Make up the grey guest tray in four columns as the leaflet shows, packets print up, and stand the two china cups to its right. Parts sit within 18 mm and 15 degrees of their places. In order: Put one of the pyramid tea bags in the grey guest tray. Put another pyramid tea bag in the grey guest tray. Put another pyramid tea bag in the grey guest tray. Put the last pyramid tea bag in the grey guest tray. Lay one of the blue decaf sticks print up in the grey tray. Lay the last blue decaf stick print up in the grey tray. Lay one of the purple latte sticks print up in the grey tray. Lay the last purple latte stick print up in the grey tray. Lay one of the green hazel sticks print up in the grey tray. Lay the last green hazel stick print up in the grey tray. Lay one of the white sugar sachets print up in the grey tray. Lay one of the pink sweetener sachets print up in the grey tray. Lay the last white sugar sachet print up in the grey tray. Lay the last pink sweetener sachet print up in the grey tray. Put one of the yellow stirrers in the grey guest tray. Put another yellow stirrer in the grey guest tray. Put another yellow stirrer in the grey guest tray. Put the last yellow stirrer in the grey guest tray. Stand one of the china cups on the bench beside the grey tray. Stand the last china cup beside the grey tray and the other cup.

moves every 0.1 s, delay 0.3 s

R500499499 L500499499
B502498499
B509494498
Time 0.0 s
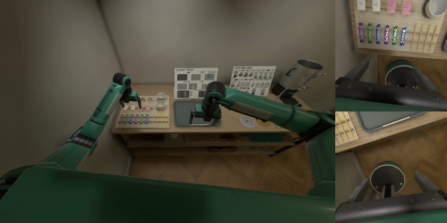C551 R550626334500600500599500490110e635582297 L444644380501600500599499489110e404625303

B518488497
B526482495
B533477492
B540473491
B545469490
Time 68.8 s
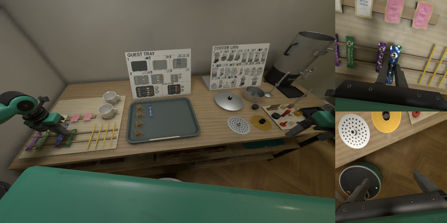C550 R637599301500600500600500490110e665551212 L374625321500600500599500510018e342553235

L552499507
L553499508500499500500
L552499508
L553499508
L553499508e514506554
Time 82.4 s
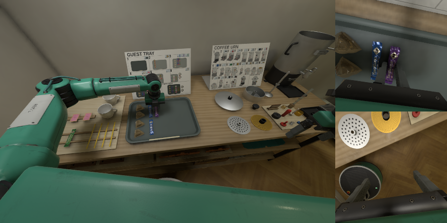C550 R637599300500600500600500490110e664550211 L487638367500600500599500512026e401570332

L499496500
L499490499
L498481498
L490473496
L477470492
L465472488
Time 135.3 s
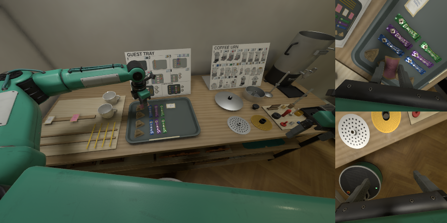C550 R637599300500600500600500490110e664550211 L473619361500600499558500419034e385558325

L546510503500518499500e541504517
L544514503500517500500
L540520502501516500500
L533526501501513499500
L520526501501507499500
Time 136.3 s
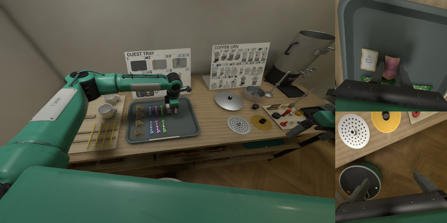C550 R637599300500600500600500490110e664550211 L512636363500600500512500401034e422568340

L498499499
hold
hold
hold
hold
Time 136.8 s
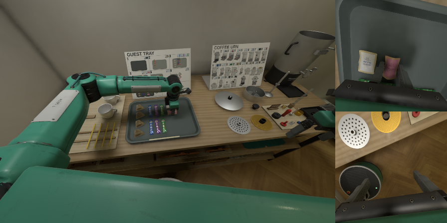C550 R637599300500600500600500490110e664550211 L512638363500600500512500401034e422569339

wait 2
L499500499500500500512
hold
L499499499
hold
L499498499
L499496500
L498490500
L498481499
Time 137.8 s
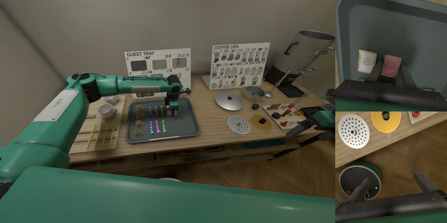C550 R637599300500600500600500490110e664550211 L512638363500600500512500401046e422569339

L491474498500498500500e491483500
L478469497500494500500
L465471497500490500500
L456477496499488500500
L450484495499488500510
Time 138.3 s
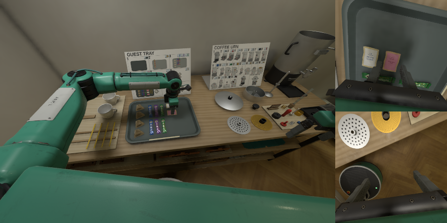C550 R637599300500600500600500490110e664550211 L510630363500600500513500401046e420565339

L448489494500488500500
L447493494500487500500e456495478
Re500501502 L447496495500487500500e458495475
L447498495500488500500e458496473
L446500495499488500500
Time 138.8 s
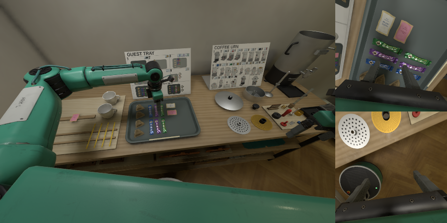C550 R637599300500600500600500490110e664550211 L487619361500600500534500406056e398560332

L447499495499487500500
L447499494500487500500
L446499495500488501500
L446500495500488501500e469496465
L448500495500488500500
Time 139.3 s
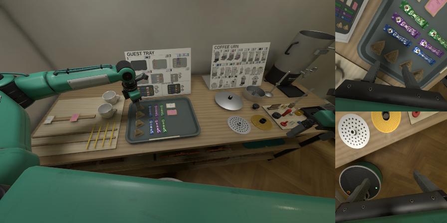C550 R637598300500600500600500490110e664550211 L458618359501600500556499417056e374558316

L447499495500487500500
L448499495500487500500
L447499495500487501500
L447500494500488501500
L447500494500488500500e485496467
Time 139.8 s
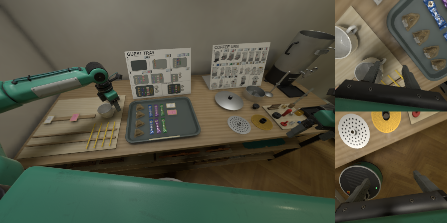C550 R637598300500600500600500490110e664551212 L429618357500600500574500433056e357557296

L447499495500487500500
L447499495500487500500
L448500494500488500500
L447499494500488501500
L448499495500487501500
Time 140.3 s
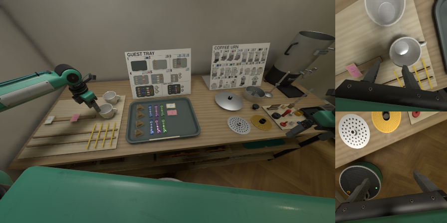C550 R637599301500600500600500490110e665551212 L400619355500600500588500453056e348557277

L448499495500487500500
L448500495500488500500
L448500495500488501500
L448500495500487501500
L448502495500487501500
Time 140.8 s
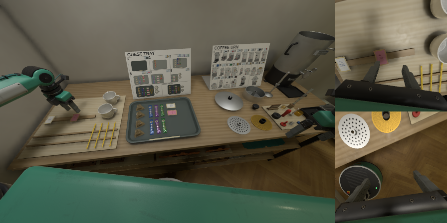C550 R637599301500600500600500490110e665551212 L371619353501600500597499475056e344556263

L450505494500488501500
L453507495501489500500
L462508496501491500500
L474510497500493501500
L485508498500495501500
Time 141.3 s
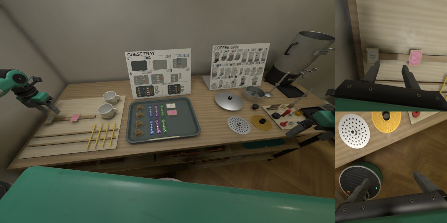C550 R637599301500600500600500490110e665551212 L342620350500600499600500499056e343556258

L494503499
L499500499
hold
hold
hold
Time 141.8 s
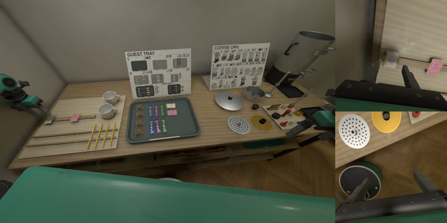C550 R637599301500600500600500490110e665551212 L329625349500600500599500511056e343556258

hold
L502499499
hold
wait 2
L500508499
L500518499
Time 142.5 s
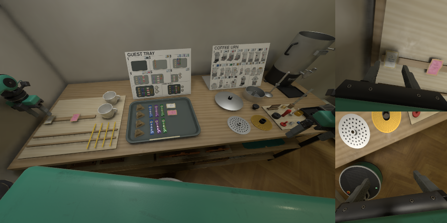C550 R637599301500600500600500490110e665551212 L330625349500600500599500510056e343556258

L500521500
L500518500
L500513499
L500508499500500500478
L501503499
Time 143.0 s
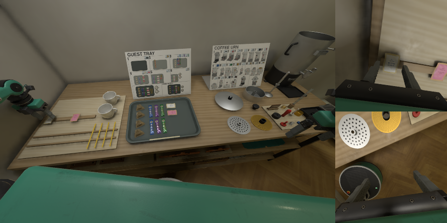C550 R637599301500600500600500490110e665551212 L329633350500600500599500510056e343557259

hold
hold
hold
hold
hold
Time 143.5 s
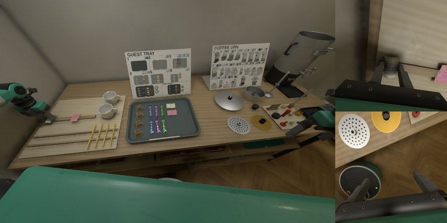C550 R637599301500600500600500490110e665551212 L329635350500600500599500511034e343557260

L500500500
L500497500
L500489500
L502480499
L511474498
L522472499
L531476500
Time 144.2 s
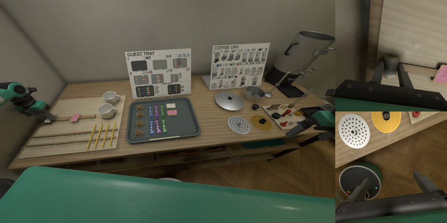C550 R637599301500600500600500490110e665551212 L330634350500600500599500510034e344557260

L535481500
L533487500
L525492499
L514496499
hold
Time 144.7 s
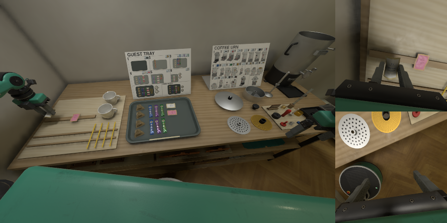C550 R637599301500600500600500490110e665551212 L342621349500600500599500510034e343556256

hold
hold
L512497499500503500500
L526496500500507500500
L538496500500510500500
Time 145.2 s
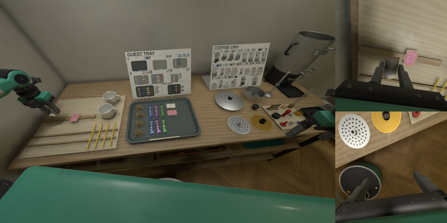C550 R637599301500600500600500490110e665551212 L349619349500600500599500511034e343556256

L545497499500512500500
L551498499500514500500
L553498500500514500500
L553499500500514499500
L553499499500514499500
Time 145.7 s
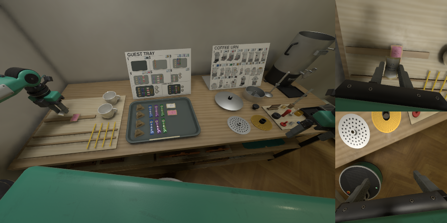C550 R637599301500600500600500490110e665551212 L364618349500600500600500497034e343556259

L553499499500514500500
L553499500500514500500
L553500500500514499500e510502532
L553500499500515499500
L553498499500515499500
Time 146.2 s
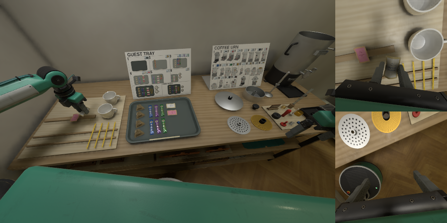C550 R637599301500600500600500490110e665551212 L393618349499600500595501470034e345558269

L554499499500514500500
L553499500500514500500
L552500500500514499500
L553500500500514499500
L553499499500514500500e530505541
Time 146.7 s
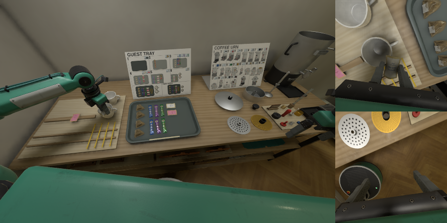C550 R637599301500600500600500490110e665551212 L423618349500600500583500445034e353561287

L552499499500514500500e533502540
L553499499500514499500e535504538
L553499500500514499500e538503537
L551500500500514500500
L552500499500515500500
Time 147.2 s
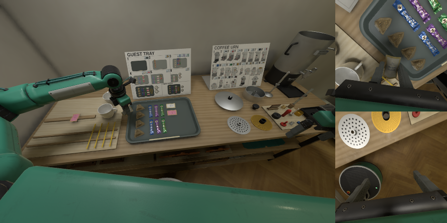C550 R637599300500600500600500490110e664551212 L452618349499600500566500424034e368564309

L552500499500514499500
L552502499501514499500
L552506500501514499500
L550511500500514500500e548504521
L547515500500514500500
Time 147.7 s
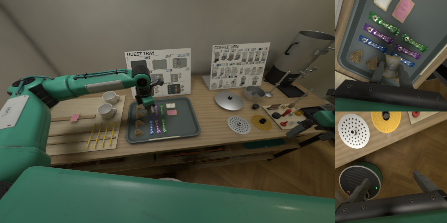C550 R637599300500600500600500490110e664550211 L481618348500600499543500410034e390566328

L543522499501513499500
L535528499501510499500
L520528499500506499500
L509525500
L501519500
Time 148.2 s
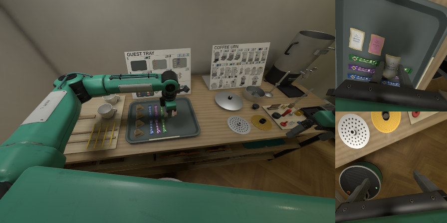C550 R637599300500600500600500490110e664550211 L508625348499600500517500402034e416570338

L499512499
hold
hold
hold
hold
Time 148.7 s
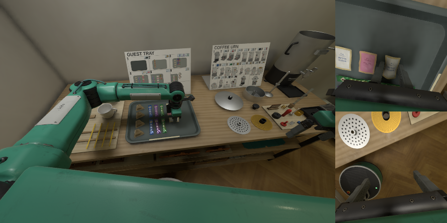C550 R637599300500600500600500490110e664550211 L514637348500600499512499401034e422577338

hold
L498499499
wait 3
L499500500500500500512
hold
hold
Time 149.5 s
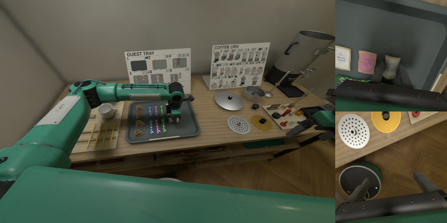C550 R637599300500600500600500490110e664550211 L514638348500600500512500401034e421577338

hold
L499498499
L499496499
L499490499
L498481499
L490474499500497500500
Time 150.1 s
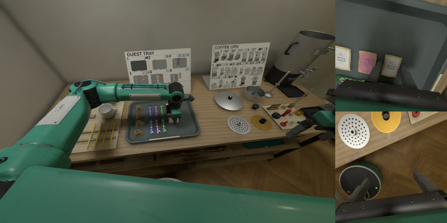C550 R637599300500600500600500490110e664550211 L514638348500600500512500401046e421577338

L477470500500492500500e480482498
L464471501500488500500
L455477500500486500500
L450483500500485500510
L447488500500485500500
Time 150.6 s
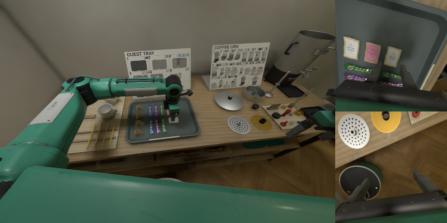C550 R637599300500600500600500490110e664550211 L509627348500600500518500402046e416571338

L447493500500485500500
L447497500499485500500e458494475
L446499500499485501500
L447499501500485501500
L447499501500485500500
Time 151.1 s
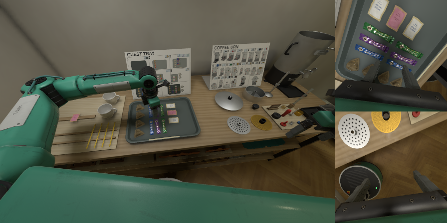C550 R637599300500600500600500490110e664550211 L483619349501600501544500410056e391567328

L447500500500485500500
L447500500500485500500
L446499500500485500500
L447499500500485501500e474493465
L447500500500485501500e476490465
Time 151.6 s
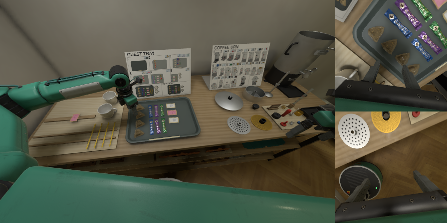C550 R637599300500600500600500490110e664550211 L453619350500600500568500427056e369565310

L447499501500485500500
L447499501500485500500
L446499500500485500500
L448499500500485500500
L447499501500485501500
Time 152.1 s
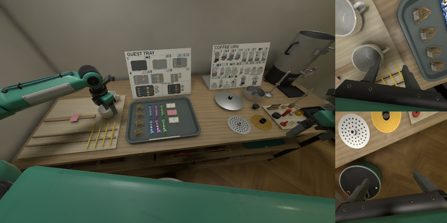C550 R637598300500600500600500490110e664551212 L424618351500600500586500450056e354561290

L447501500500485501500
L447502500500485501500
L447502500500485500500
L449504500500485500500
L453506500501486501500
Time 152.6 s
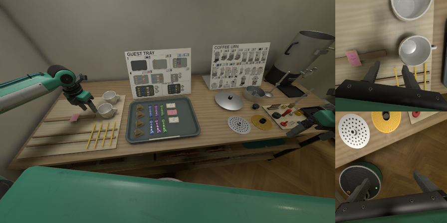C550 R637598301500600500600500490110e665551212 L395618352500600500597500477056e346559272

L461509500501489501500
L473511499500491500500
L484509500500494500500
hold
hold
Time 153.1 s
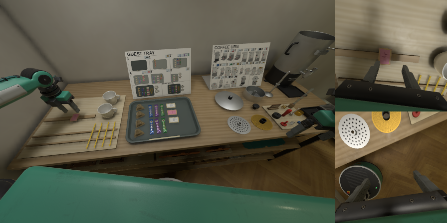C550 R637598301500600500600500490110e665551212 L369622353500600500600500503056e344557263

hold
L500499499
hold
L501500499
hold
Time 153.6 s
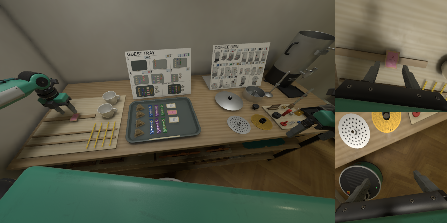C550 R637598301500600500600500490110e665551212 L365624353500600500600500508056e344557262

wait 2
L501508500500499500500
L501518500500498500500
L500521499
L500519499
L500513499
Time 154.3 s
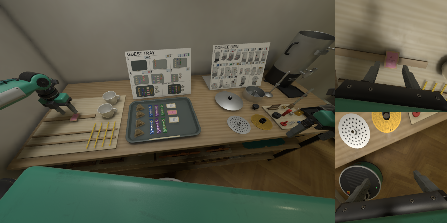C550 R637598301500600500600500490110e665551212 L365626353500600500600500509056e344558263

L500508499500500500478
hold
hold
L500502500
hold
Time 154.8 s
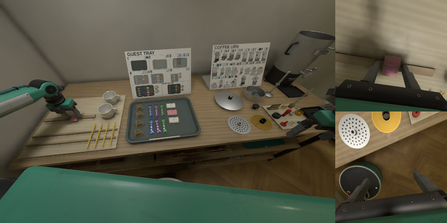C550 R637598301500600500600500490110e665551212 L365635353500600500599500510055e344559264

hold
L500501500
L500500500
L500498500
L500490500
L502480499
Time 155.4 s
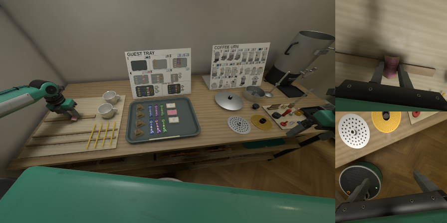C550 R637598301500600500600500490110e665551212 L365635353500600500599500510034e344559265

L511474497
L522472497e499495500
L531476496e500496504
L535482495e501498507
L532488496
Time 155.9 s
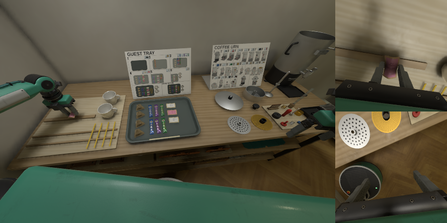C550 R637598301500600500600500490110e665551212 L368626353500600500599500510034e344558263

L525491496
L514495497500499500500
hold
hold
hold
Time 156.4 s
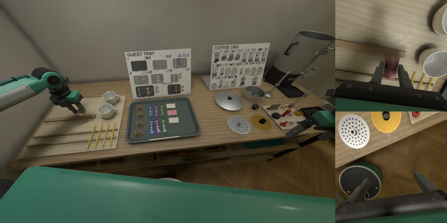C550 R637599301500600500600500490110e665551212 L384619351500600500599500510034e345558266

L512498498500505500500
L526496497500509500500
L538496495500512500500
L546497494500515500500
L551498493500518500500
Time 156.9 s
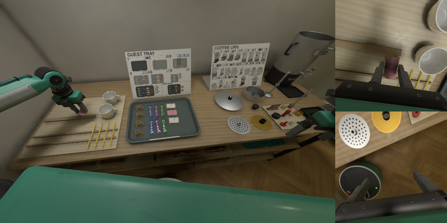C550 R637599301500600500600500490110e665551212 L388619350500600500600500506034e345558267

L552499493500518499500e510504528
L552499493500518499500e512501531
L553499493500518500500
L553499493500518500500
L554499493500518499500
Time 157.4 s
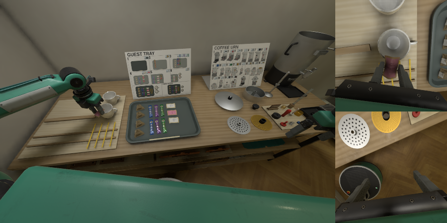C550 R637599301500600500600500490110e665550212 L414618347500600500597500475034e348560278

L554499493500518499500
L553499493500518500500
L552500493500518500500
L554500493500518499500e535504540
L554499493500518499500
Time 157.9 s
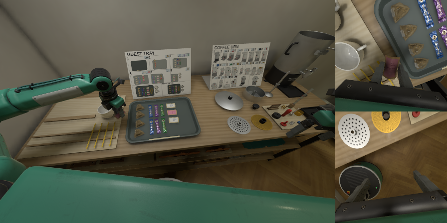C550 R637599301500600500600500490110e664551212 L444617343500600500583500444034e359563298

L552499493500518500500
L553500492500518500500
L553500493500518499500
L552502493500517499500e549501529
L552506492500518500500e550504526
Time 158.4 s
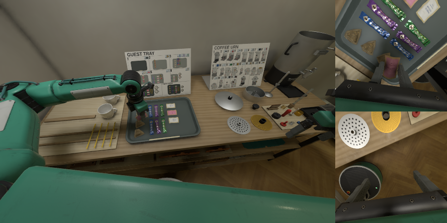C550 R637599300500600500600500490110e664550212 L473618339499600500558500419034e379566320

L551510493500518500500e551507522
L548515494500518499500
L543522494500516499500
L536528495501513499500
L522529496501508499500
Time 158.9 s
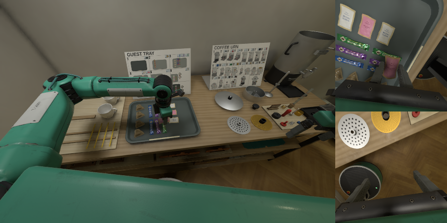C550 R637599300500600500600500490110e664550211 L502621335499600499528500404034e407568335

L509526498
L502519499
L499511500
L499505500
hold
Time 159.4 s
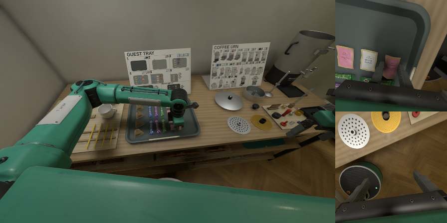C550 R637599300500600500600500490110e664551211 L516636333500600500511500401034e423576338

hold
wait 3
L498499499
hold
hold
hold
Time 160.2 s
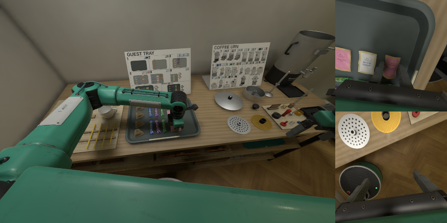C550 R637599300500600500600500490110e664551211 L516638334500600500512500401034e423578338

L499499500500500500512
hold
hold
hold
L499498499
L499496499
